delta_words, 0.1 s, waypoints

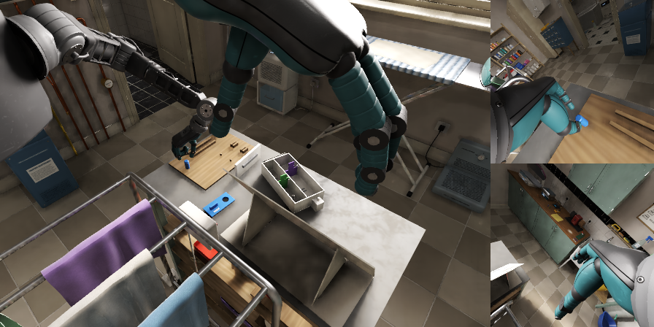R 30 143 181, 0 100 0, 93 0 -37, 96, tips 15 -12 123, 21 106 124, 4 106 125, -13 107 122. L -248 735 843, -4 100 -1, 95 4 31, 17, tips 15 -25 124, 15 -69 125, 7 -43 74, -10 -40 66. Base. Camera 806, -2 68 73, 100 3 0

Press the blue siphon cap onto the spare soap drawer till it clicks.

R right 0 L left 1 down 25 ccw 1 open 1t500500500i500500500m500500500r500500500 B500500500
